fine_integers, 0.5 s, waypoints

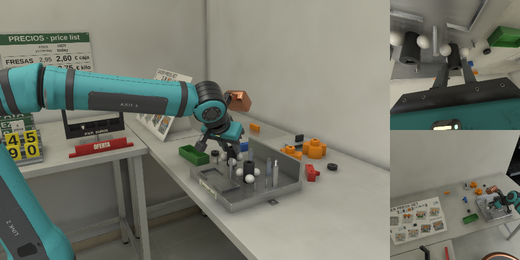R 515 187 103, 38 49 -79, -78 62 0, 31. Camera 341 -631 446, 7 94 -32, 100 -9 -3
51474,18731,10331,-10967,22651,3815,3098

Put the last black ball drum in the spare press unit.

51431,18727,8730,-10973,22659,3803,2127
